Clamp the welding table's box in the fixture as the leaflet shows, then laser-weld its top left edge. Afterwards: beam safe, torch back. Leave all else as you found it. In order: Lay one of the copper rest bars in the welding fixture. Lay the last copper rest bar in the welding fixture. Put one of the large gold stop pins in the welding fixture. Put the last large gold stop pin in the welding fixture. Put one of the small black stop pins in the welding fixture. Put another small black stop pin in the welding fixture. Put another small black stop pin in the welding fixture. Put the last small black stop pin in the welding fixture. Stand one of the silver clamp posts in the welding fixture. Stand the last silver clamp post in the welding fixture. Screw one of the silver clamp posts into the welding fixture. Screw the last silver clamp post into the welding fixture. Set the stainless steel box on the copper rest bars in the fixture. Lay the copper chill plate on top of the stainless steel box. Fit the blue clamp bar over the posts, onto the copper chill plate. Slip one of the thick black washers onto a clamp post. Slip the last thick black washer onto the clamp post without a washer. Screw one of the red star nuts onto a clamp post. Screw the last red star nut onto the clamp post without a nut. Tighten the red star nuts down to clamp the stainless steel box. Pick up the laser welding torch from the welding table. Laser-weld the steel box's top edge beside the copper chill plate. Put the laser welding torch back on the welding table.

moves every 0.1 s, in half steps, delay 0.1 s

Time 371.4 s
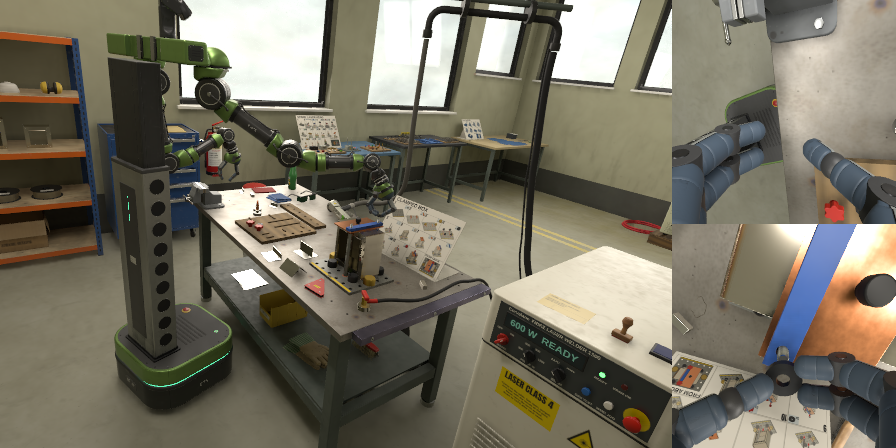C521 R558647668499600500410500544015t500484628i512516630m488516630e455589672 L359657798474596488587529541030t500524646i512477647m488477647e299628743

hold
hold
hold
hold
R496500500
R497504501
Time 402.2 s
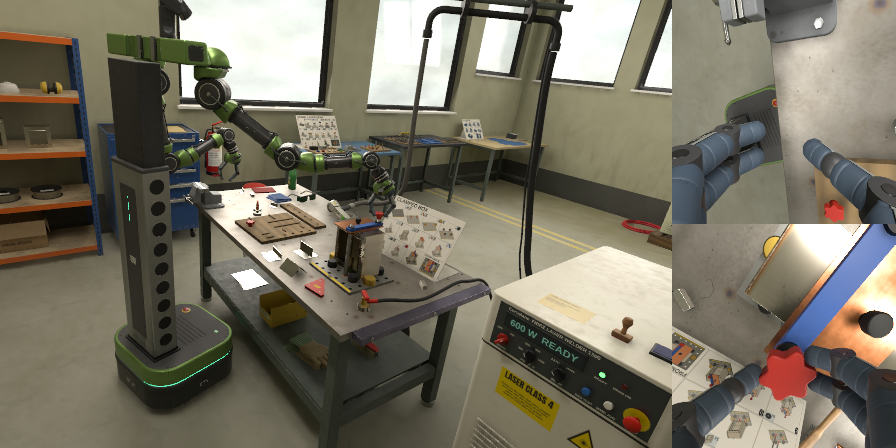C521 R559641666500600499402500520033t500475644i512524646m488525646e455590669 L359657799474596488587529541030t500524646i512477647m488477647e299628743

hold
R496498500
hold
R496500500503500499500
R496502500
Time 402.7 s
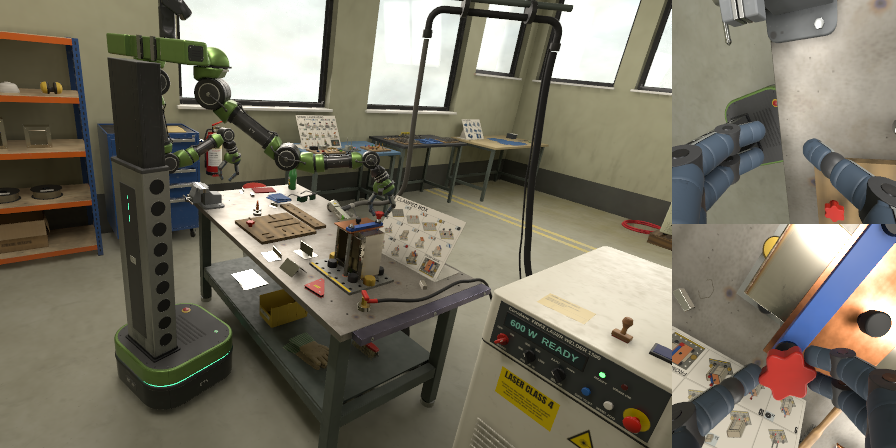C521 R558641667500600500402500520033t500474645i512524646m488525646e454590669 L359657799474596488587529541030t500524646i512477647m488477647e299628743

R496504500
R496508500
R496510500
R496508500
hold
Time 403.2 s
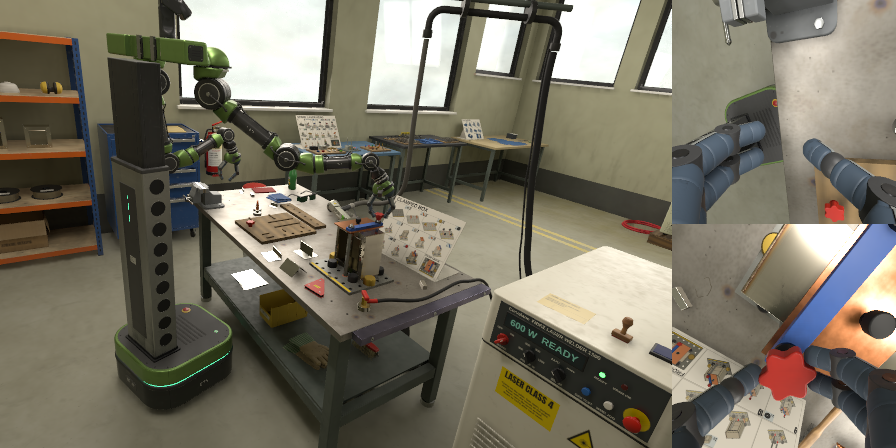C521 R558643667500600501402500520033t500474645i512524646m488525646e454591669 L359657799474596488587529541030t500524646i512477647m488477647e299628743

Rt500524491i500481493m500480493
Rt500527489i500478492m500478492
Rt500530487i500476491m500475491
Rt500531486i500475490m500474490
R496500500500504500500
R494500499500534500500
R494498499500568500500
R493498496500594500500
R492498497498604499500
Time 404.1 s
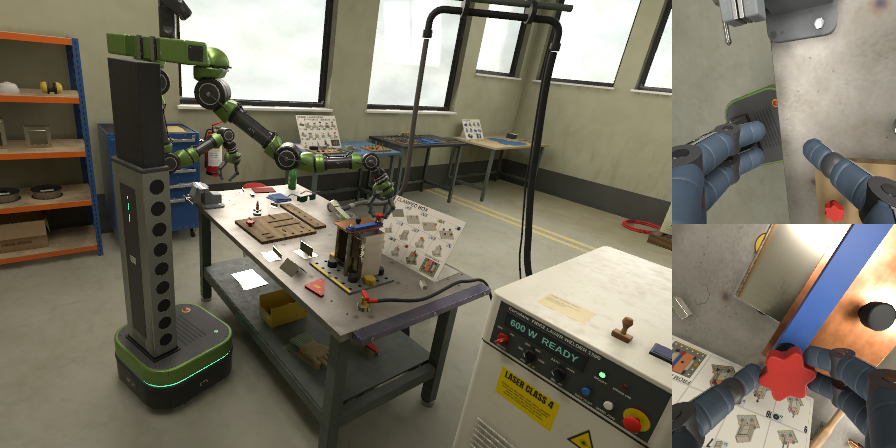C521 R558643667500600501409499541033t500475644i512524646m488525646e456588671 L359657798474596488587529541030t500524646i512477647m488477647e299628743

R492498497498598499500
R494498499497586501500
R494498499499574502500
R494496499499550502500t500528489i500477492m500476492
Rt500522493i500481494m500480494
